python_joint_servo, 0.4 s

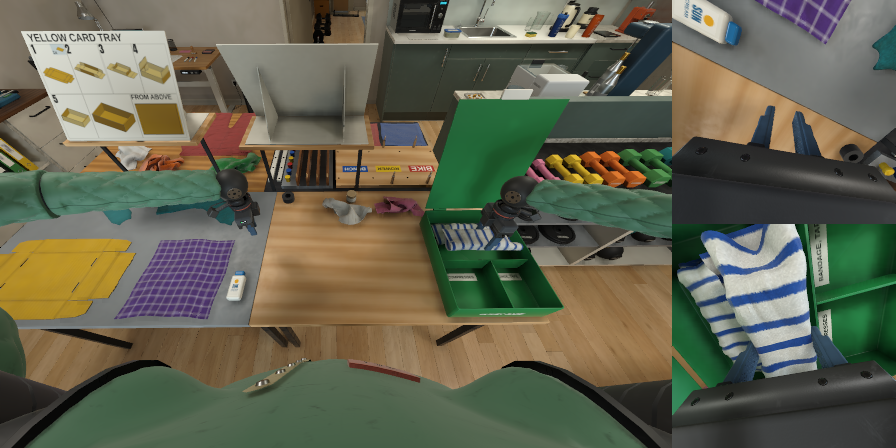R joints 88 78 -115 114 81 -69 -53, 577 -517 112, -9 1 -100, -100 0 9, 68. L joints 80 61 -106 121 72 -72 -12, 612 295 123, 0 0 -100, 97 26 0, 26. Torso joints 832. Base. Head 0 52. Camera 136 -2 764, 61 0 -79, 0 -100 0
right.servo_j([1.530, 1.369, -2.010, 1.984, 1.414, -1.200, -0.925])
right.gripper.move(0.068)
left.servo_j([1.395, 1.067, -1.842, 2.103, 1.262, -1.248, -0.213])
left.gripper.move(0.026)
torso.move(0.832)
base.move(0.000, 0.000, 0.000)
head.move(0.002, 0.906)

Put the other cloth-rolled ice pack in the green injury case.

right.servo_j([1.503, 1.331, -2.050, 1.944, 1.396, -1.134, -0.916])
right.gripper.move(0.065)
left.servo_j([1.396, 1.068, -1.841, 2.104, 1.263, -1.249, -0.213])
torso.move(0.831)
head.move(0.000, 0.905)
